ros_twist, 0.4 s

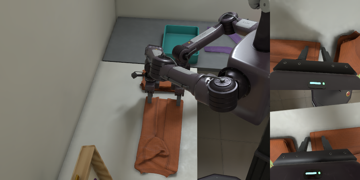R 425 -67 20, -4 6 -100, -53 84 7, 46. L 553 13 20, -4 6 -100, 53 -84 -7, 46. Base. Camera -263 1060 1245, 50 -56 -66, -76 -65 -1

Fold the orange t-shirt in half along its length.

right_twist: {linear: {x: -0.001, y: -0.001, z: -0.014}, angular: {x: 0.00, y: 0.00, z: 0.00}}
right_gripper: {position: 0.046}
left_twist: {linear: {x: 0.001, y: -0.001, z: -0.014}, angular: {x: 0.00, y: 0.00, z: 0.00}}
left_gripper: {position: 0.046}
cmd_vel: {linear: {x: 0.000, y: 0.000}, angular: {z: 0.000}}
